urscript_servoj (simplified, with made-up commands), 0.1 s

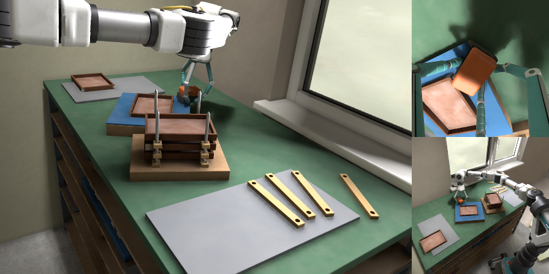R joints 81 68 -75 56 -88 89 -49, 575 -560 858, 1 13 -99, -80 -59 -9, 44, tips 0 -44 198, 16 14 197, -17 12 197. Torso joints 299. Base. Camera -606 -572 1290, 90 -4 -44, -1 -100 8
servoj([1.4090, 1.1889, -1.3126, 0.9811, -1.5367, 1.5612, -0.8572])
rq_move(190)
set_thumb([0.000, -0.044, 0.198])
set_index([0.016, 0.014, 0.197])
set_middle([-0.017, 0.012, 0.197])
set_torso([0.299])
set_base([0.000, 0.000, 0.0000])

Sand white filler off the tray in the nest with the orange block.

servoj([1.3890, 1.2326, -1.3086, 1.0801, -1.5279, 1.5468, -0.8030])
rq_move(212)
set_thumb([0.000, -0.005, 0.188])
set_index([0.018, -0.011, 0.193])
set_middle([-0.019, -0.009, 0.193])
set_base([0.000, 0.000, -0.0002])
